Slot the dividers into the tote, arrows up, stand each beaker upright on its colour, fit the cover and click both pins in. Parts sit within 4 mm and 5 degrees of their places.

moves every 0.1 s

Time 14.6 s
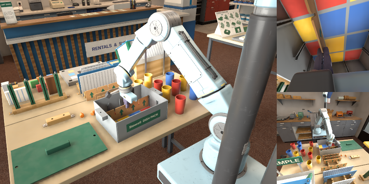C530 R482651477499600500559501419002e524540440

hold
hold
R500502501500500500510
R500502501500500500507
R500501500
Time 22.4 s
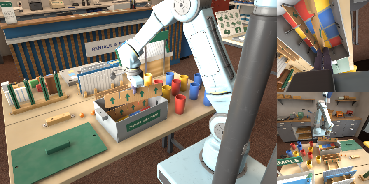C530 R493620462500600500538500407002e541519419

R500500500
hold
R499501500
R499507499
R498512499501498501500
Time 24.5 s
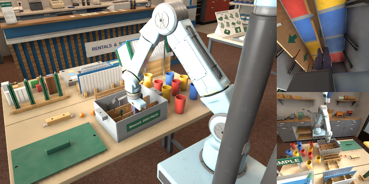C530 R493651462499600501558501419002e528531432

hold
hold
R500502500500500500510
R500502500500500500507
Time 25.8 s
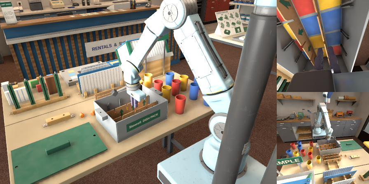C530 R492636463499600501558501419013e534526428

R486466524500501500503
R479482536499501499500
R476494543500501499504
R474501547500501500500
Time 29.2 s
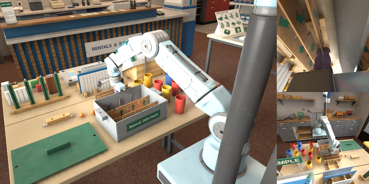C530 R467649504500600500554500416002e517559452

R500470500
R500461500
R500451500
R500448498500499500500
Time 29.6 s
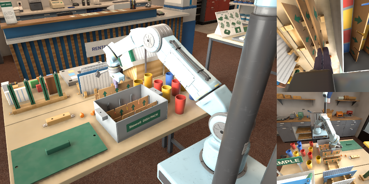C530 R467632504500600500554500416002e520552449

R504456493500493500500
R507467488500487500500
R509481485500483500500
R510492483499481499500
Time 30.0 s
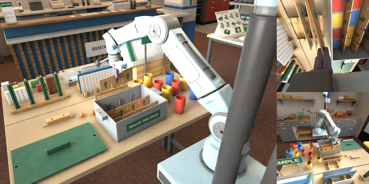C530 R470617500499600501568501427002e525542443

R510498483499481499500e514485495
R509500483500482500500e514486495
R510502482500482500500
R510502482500481500500
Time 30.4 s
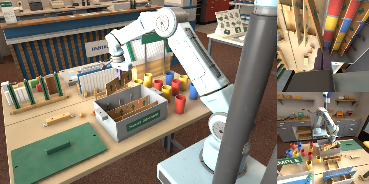C530 R474617493500600500584500446002e531536441

R510502483500481500500
R510502483500481500500
R509502483499481500500
R509501483499482500500
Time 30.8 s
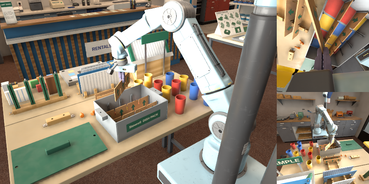C530 R478618484500600500597500476002e536531438

R510501483500482500500
R510502483500481499500
R510502482500481499500
R510502483500482500500
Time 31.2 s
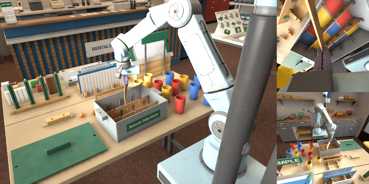C530 R483619477500600500600500505002e540527435

R510501483500482500500
R508501484500483500500
R506501488500487500500
R505501493499492500500
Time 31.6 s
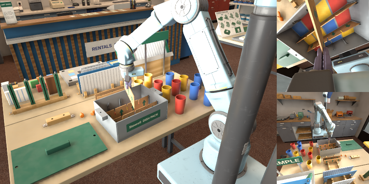C530 R487619470500600501596500529002e544524432

R502501496499496500500
hold
hold
hold
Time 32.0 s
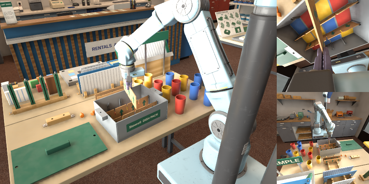C530 R487619469500600500595500532002e545523432

R501507500501499500500
R502513499501497500500
R502513499501493500500
R501509499501489500500
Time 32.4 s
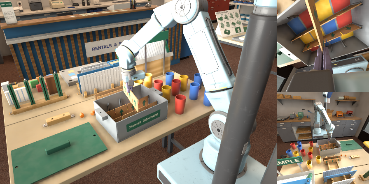C530 R488623469500600501593500538002e544524433

R500507499500485500500
R500507500500484500500
R501507501500488500500
R501506500500492500500
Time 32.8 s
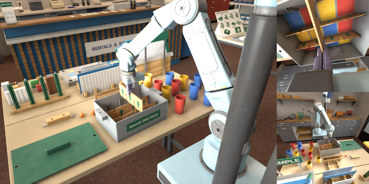C530 R488627469499600501582500557002e544525435

R500509500
R499513500e498506508
R499521500
R500527500
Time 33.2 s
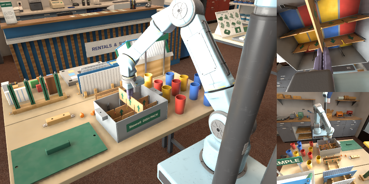C530 R488634469499600501581500559002e542528439

R500530500
R500531500
R500529501
R500524501
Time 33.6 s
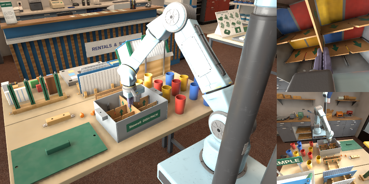C530 R488646469500600500581500559002e538534443

R500517501
R500511500
R501507500
hold
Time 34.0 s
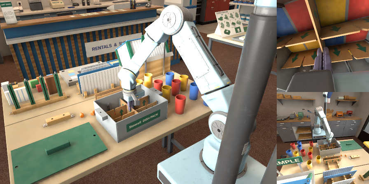C530 R488650469499600501581500559002e535536445

hold
R500501500500500500510
R500501500500500500507
hold
R500500500
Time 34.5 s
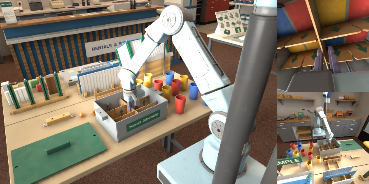C530 R488650469499600500581500559013e535536445

hold
hold
R499492500
R499484500
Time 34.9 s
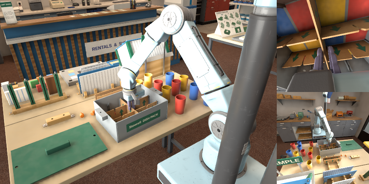C530 R488648469499600501581500559013e536536445

R499476499500505500500
R500473499500510500500
R500472500500514500500
R499473502500517500500
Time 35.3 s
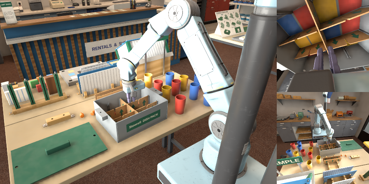C530 R488636469499600501590500544013e539530439

R497478506500518500500
R494483509500518500500
R491489515500518500500
R489494518500517500503
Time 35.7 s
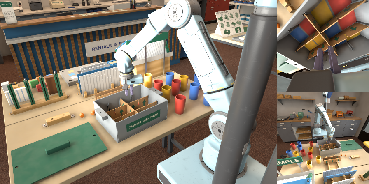C530 R484629474500600501598500518013e539528436

R488498522500517500500
R487500524500517500500
R486500524500518500500
R486500523500518500500
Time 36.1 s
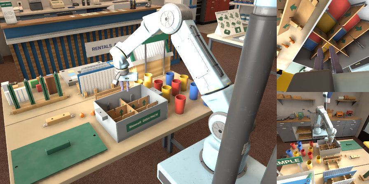C530 R479629484500600501600500491016e533534440

R486500524500518501500e490516513
R486501524500517501500
R487500524500517500500
R486500523500517500503
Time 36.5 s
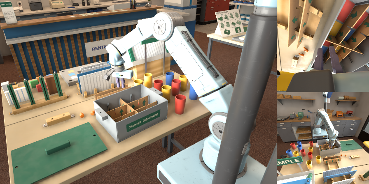C530 R473629493500600500595500468016e528541445

R486500524500518500500
R486500524500518500500
R486501523501517500500
R488504522501517500500
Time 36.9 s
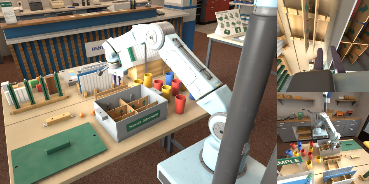C530 R466629505500600500581500441019e521550449

R489508519500518500500
R491512515500518501500
R494516511500517501500
R496519508500516500500
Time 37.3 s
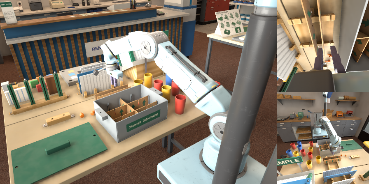C530 R463635511500600500562500422019e516560453

R497517505500512500500
R498511502500507500500
R500505501
R500502501500501500500
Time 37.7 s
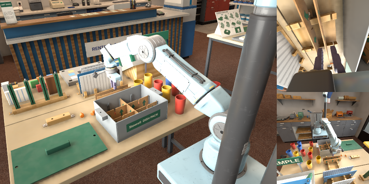C530 R462640512500600500554500416019e514565454

hold
hold
R500506500
R500512500
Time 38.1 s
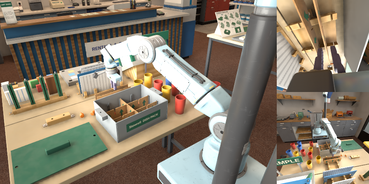C530 R462641512500600500554500416019e514565454

R500518499
R500519499
R501517499
R501512499
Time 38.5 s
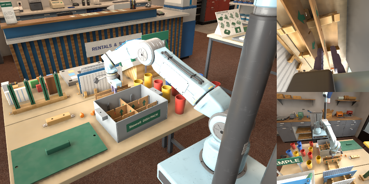C530 R462649511500600500554500416019e513568455

R501505499
hold
R500500500
R500500500501500500481
hold
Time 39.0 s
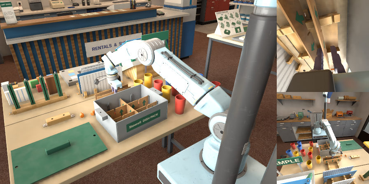C530 R462650511500600500554500416019e513568455

hold
hold
hold
hold
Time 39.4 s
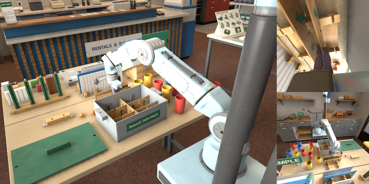C530 R462650511500600500554500416002e513568455

hold
hold
R500493500
R500483500
R500470500
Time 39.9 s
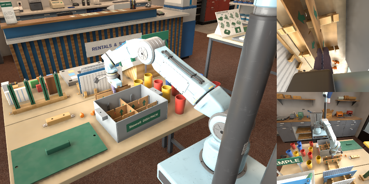C530 R462646511500600501554500416002e514566454

R500460500
R500451500
R501449498499498500500
R507455494499493500500
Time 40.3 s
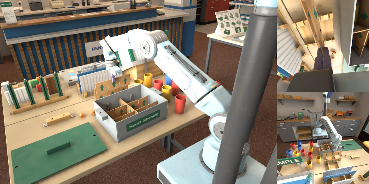C530 R463626511500600500555500417002e516559451

R514466489500487500500e518470491
R518480486500483500500
R519492485500482500500
R519500484500482500500
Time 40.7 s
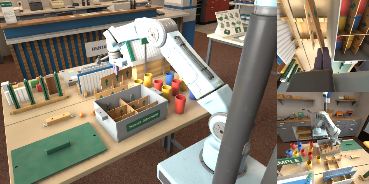C530 R470616506500600500573501432002e524546447

R520501484500481500500
R520502484499481499500
R519502485499481499500
R519502484500481500500
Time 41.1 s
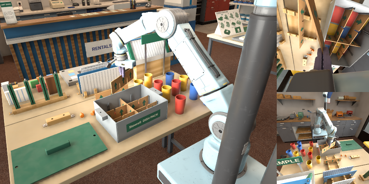C530 R478617499500600500590500456002e532537443

R520502484500482500500
R520501484500482500500
R519501484500481500500
R520502484500481499500
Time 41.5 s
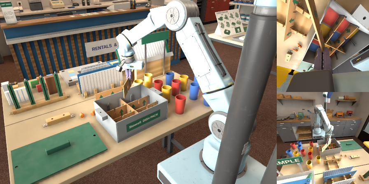C530 R487617492499600500599501483002e540530440

R519502485500481499500
R520502485500481500500
R520501484499482500500
R519501484499482500500
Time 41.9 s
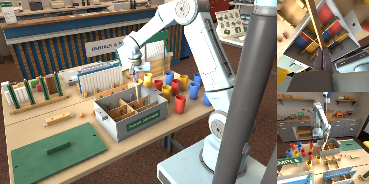C530 R495618486500600501600500508002e547525436

R517502486500483500500
R514501489500487500500
R508501493500492499500
R504501497500496499500
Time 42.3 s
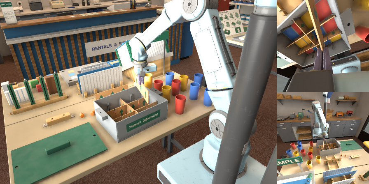C530 R502619480500600500595500531002e551522433

R501500499
hold
hold
R501502499501499501500
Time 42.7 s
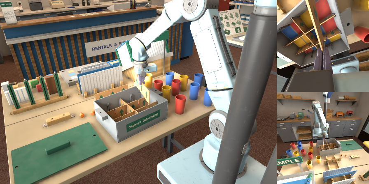C530 R502619480500600501595500533002e551522433

R502506498502499502500
R501510498501498501500
R500512500500496500500
R500511500500491500500
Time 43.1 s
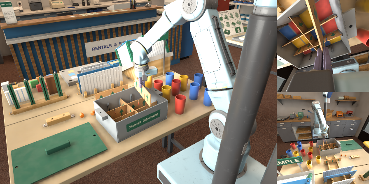C530 R503623479499600502593500538002e551522434

R501507500500487500500
R501505500500486500500e505503508
R500505500500486500500
R500506500500489500500
